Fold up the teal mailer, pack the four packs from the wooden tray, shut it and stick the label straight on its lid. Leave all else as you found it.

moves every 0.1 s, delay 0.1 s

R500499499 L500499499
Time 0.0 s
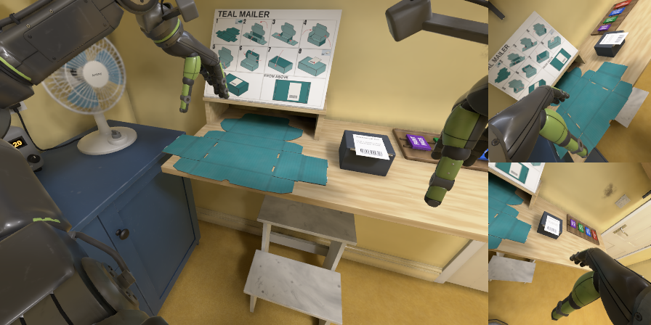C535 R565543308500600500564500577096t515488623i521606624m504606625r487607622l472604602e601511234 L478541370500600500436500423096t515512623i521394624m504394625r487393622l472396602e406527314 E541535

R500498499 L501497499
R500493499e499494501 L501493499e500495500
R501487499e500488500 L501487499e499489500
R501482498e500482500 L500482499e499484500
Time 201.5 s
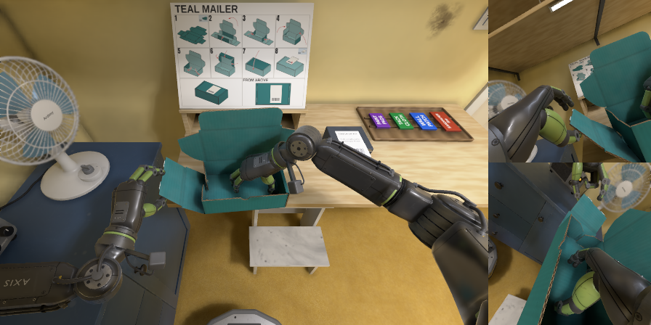C549 R507633343500600509400499506082t515498624i524595625m506594625r490540565l479539559e591592296 L450608329522556580517578440047t515484625i524423625m506423625r490459566l479461560e374574258 E500549

L535483507496504493500t500498499
L534489507496504493500e516510527
L522495506494505492500t504498500
L510499505492506492500t512496501
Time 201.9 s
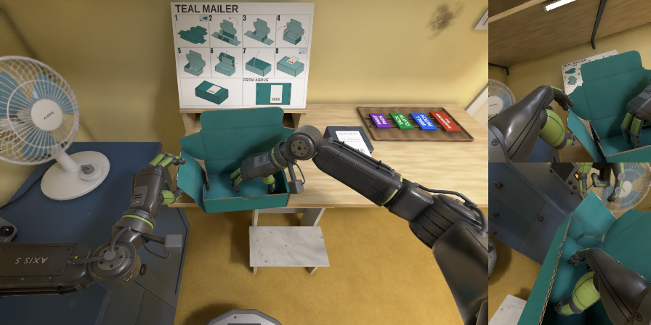C549 R508632343500600509400499507080t515498624i523591626m506594625r490540565l479539559e592592296 L463602331533558574522572434048t503485622i524423625m506423625r490460566l479461560e379576267 E500549

Ri501504500 L503501505487508493500
L502502506482509495500t517494502
L502501507479505498500t518495502
L503502507478501501500t520495501
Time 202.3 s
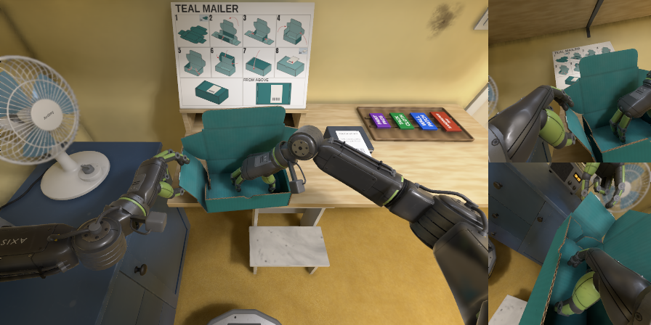C549 R508632343499600510400499507080t514497624i522590626m506594625r490540565l479539559e592592296 L463603333545570555518553417047t505484623i524423625m506423625r490460566l479461560e375569264 E500549

L503504505480502502500t516496501
L504505505483505501500t512492501i500503500m498502501r500500499l500500499
L512503506488509502500t510489500i499505500m498506500r500500497l501500497e504485513
L520500506493513504500t510484499i499507499m498508499e508487519
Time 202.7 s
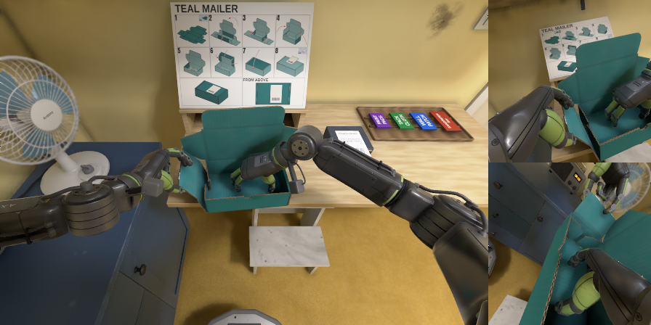C549 R508632343499600510400499507080t514498624i522591626m506594625r490540565l479539559e592592296 L464605334546583533510531406048t505486623i524425625m508421625r490459565l479461559e375563266 E500549

Rt501502501 L520500506496515506500r500500497l501499497e506491516
L516500504498516506500t512490500i500501499m499502499r500500497l501500497e504490511
L511500503499516505500t511503502i501493501m500495501r500500502l500500502
L508500502500517505500t513504502i501493501r500501503l500500504
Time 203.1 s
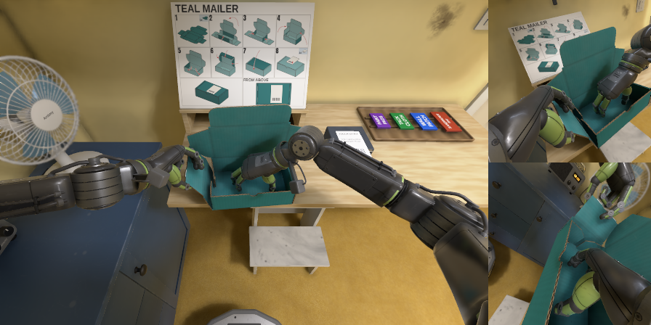C549 R508632343499600510400498507081t513496624i521589626m506594625r490540565l479539559e592592295 L470606335544588517485526405036t504480622i523429624m506428624r490460561l479461555e377558271 E500549

Rt502505501m500499500 L507501502501517505500t515502502
Rt502506501i502504500 L506502502502517505500t517498501r500500502l500500502
Rr500501499l500500499 L506503502502517505500t516495501
L506503502503517505500t515493500
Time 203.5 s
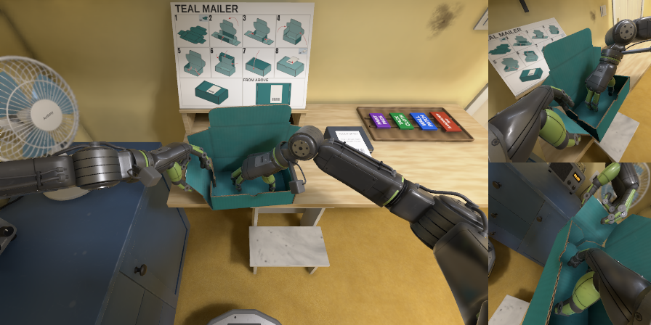C549 R508632343499600510400498507080t513496624i521589626m506594625r490540565l479539559e592592295 L471607335540591508458526413052t512490624i524423625m506423625r490460565l479461560e378552273 E500549

R501510496 L506504502503517506500t512490500
Rt502505501 L506505502503516506500t509488500
Ri503505500 L506505502503514504500t506487500e519467518
Rt502504501 L504505505503511504500t503485500r499500501e515480514
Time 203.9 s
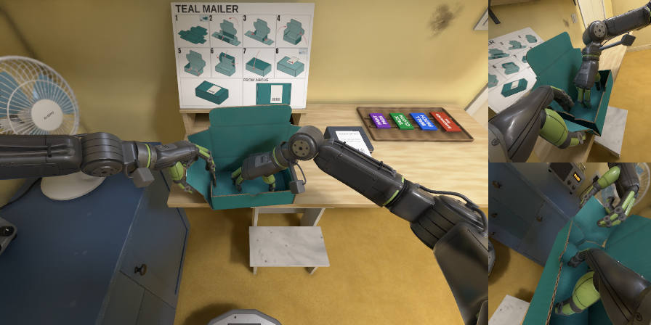C549 R508632344499599510400498507080t513497624i521589626m506594625r490541564l478539558e592592296 L473609335534594503436526428053t521491624i524423625m506423625r491460565l479461560e382540279 E500549

L503506507503510504500t502484500e504505507
Rt502505501 L503507506503513504500t501483500e497526503
Rt502509501i502501500m500498500r500500499 L503508505503515504500t499484499r500499502e497531503
Rt503511501i502500500m500497500r500500497l501501498 L503506504502510503500t498485499e498521502
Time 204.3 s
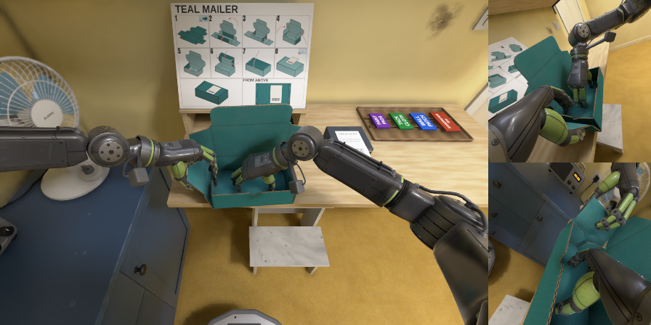C549 R508633344499599510400498507081t512496624i521591626m506593625r490541564l478539558e592592296 L473610336529596502422525443046t523484625i524423625m506423625r490460565l479461560e384540282 E500549

Rt503512501 L502503502t496488499e501508502
Rt502509501m500499500r500500497l501501498 Lt495489499e500501501
Rt502507501i502501500m500501500l500500498 Lt495491499
Rt502505501i502501500r500501499 Lt496492499r500501500
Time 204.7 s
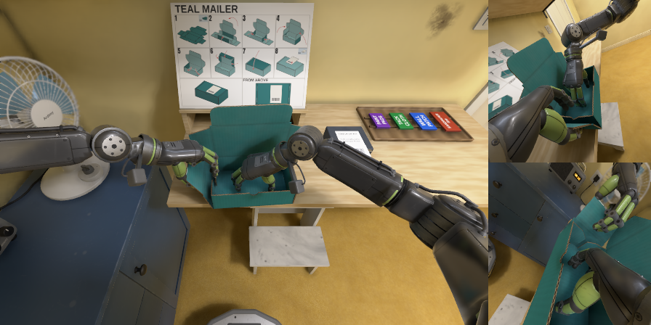C549 R508633344500600510400499507078t513499624i521591626m506591625r490541561l479540555e592592296 L473612337528596502418525448042t518480625i524423625m506423625r490459567l479461559e383546283 E500549

Rt502504501i502502500m500502500l500499500 L500500501499499500500t497493499
Rt502503501i502503500r500500502l500500501 L489487499498496498500
Rl500500502 L476472497496491496500t498494499
Rm500501500r500499503l500500502 L471472496494487495500t500496499r500500499
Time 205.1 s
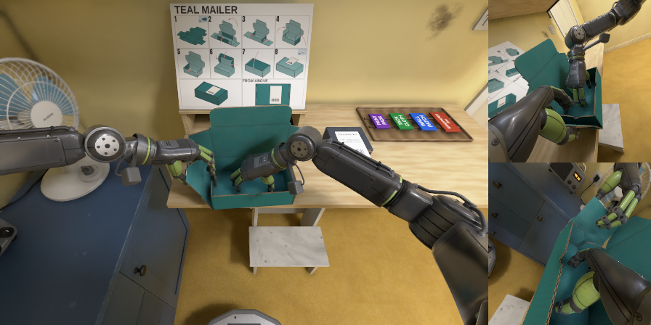C549 R507633343500600510400499507079t513498624i522591626m506593625r490541561l479540555e591592295 L470608336530595502421526444039t514478624i524423625m506423625r490460567l479461560e381546279 E500549

L474483496493484494500t500500499
R501510496499500499500t502502500l501499502 L478491498493483493500t501503500
Rt502503500 L481495500494484493500t501506500
L483498500494484493500t501506501
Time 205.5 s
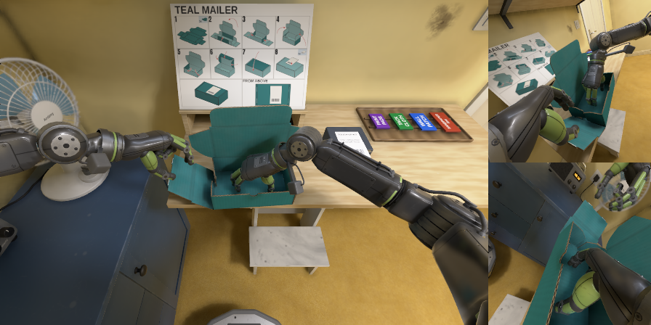C549 R507633343500600510400499507079t513498624i521591626m506593625r491540563l479539558e591592295 L459600335540592501440527425039t514477624i524423625m506423625r490460566l479461560e374544266 E500549

L483500500494484493500t501505500e491509479
L484501500494484492500t501503500
Rt502503501r500500501 L484503500494484492500t500502500
L485505500495484491500e494510483
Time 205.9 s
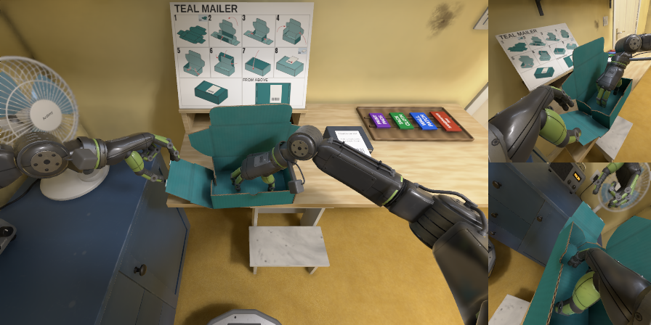C549 R507632343499600510400499507079t513498624i521591626m506593625r491540564l479539558e591592295 L452600335550586504464526411044t515483624i524423625m506423625r490460566l479461560e371547258 E500549

R501509496 L486508500495484491500
R502504496 L487509500495484491500
R503498497t502502500 L488510501495485490500
R505493499i502502500 L489512500496485490500
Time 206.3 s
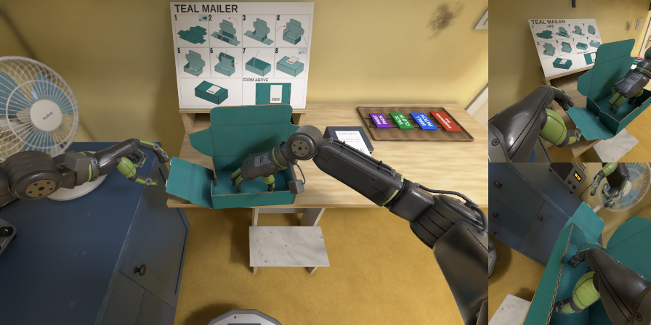C549 R508632343500600509400500507079t513499624i522593626m506593625r491540564l479539558e592592295 L446604336560579512490522403045t515484624i524423625m506423625r490460566l479461560e369551250 E500549

R507489501t501501500 L490513499496486490500
R510491502500501500500t500499500m500501500r499500502l500500501 L492513499496487491500
R513496504 L493512500497488492500
R513502505r500500501 L495511500498490493500
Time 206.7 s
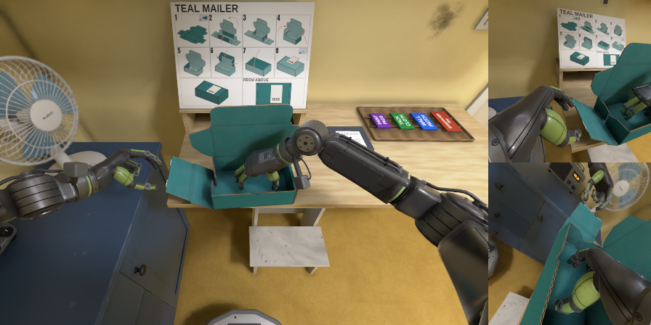C549 R511629344501600509400500508079t515500624i523594626m506594625r490540565l479539559e593590295 L442609336568571520513516402045t515484624i524423625m506423625r490460566l479461560e369555246 E500549

R511507504 L496508501499493495500
R507511503500501500500 L498504500500496497500
R504514502 L500501499
R502511500
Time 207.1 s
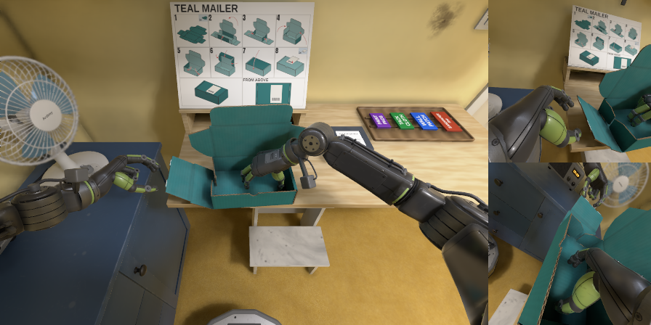C549 R515632346500600509400499509080t515499624i524593626m506594625r490540566l479539559e595591294 L440613337570566526522514404045t515484624i524423625m506423625r490460566l479461560e368558245 E500549

Rt500501500i500501500
hold
hold
Rt501502501
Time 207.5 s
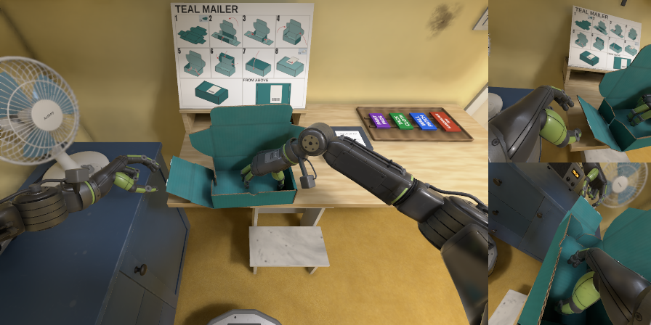C549 R515633347500600509400499509081t515498624i524594626m506594625r490540566l479539559e595591295 L440613337570566526522514404045t515484624i524423625m506423625r490460566l479461560e368558246 E500549

R503511499
L502504501500500498500
Ri499502499 L504513501500501494500
Rt500502500 L505518501499501492500
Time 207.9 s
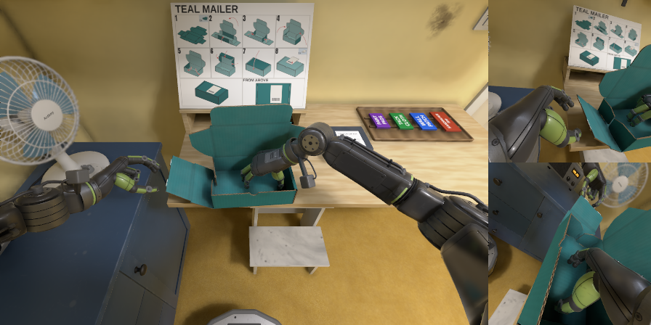C549 R515632347500600509400500509080t515499625i524594626m506594625r490540566l479539559e595591295 L441614337572564526522514404045t515484624i524423625m506423625r490460566l479461560e369558246 E500549

L506517501499501492500
L507514501500501493500
R503511499500500500500i499501500 L508513500500501494500
L507510500500501494500
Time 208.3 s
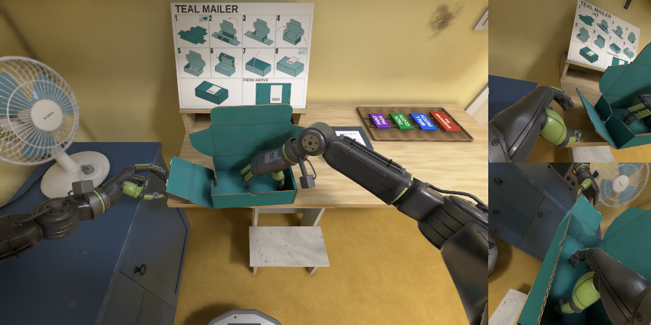C549 R515633347501600509400500509081t515499624i524595625m506594625r490540566l479539559e595591295 L444621338580555524522511403045t515484624i524423625m506423625r490460566l479461560e370567247 E500549

L511502501500501495500
L516494502
Ri500501501 L516488502501501502500
Rt500503501 L511487502501500506500e498484512
